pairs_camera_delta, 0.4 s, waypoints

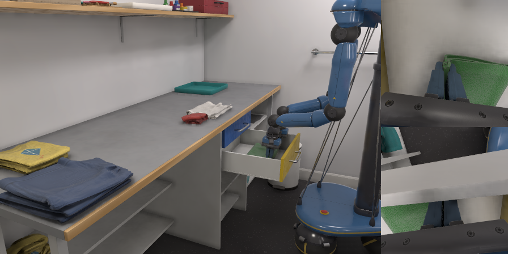R 544 121 2069, -6 94 33, 89 20 -41, 7. L 449 178 1890, -6 94 33, -89 -20 41, 10. Base. Camera 1273, -2 -96 -29

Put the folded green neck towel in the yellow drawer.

R: position x=+10 y=-2 z=-5 rotation rx=-0.9 ry=+0.7 rz=-2.2 grip=+26 | L: position x=+9 y=-2 z=-6 rotation rx=-1.4 ry=+0.6 rz=-1.9 grip=+24 | base forward=+0 left=+0 turn_left=+0.0
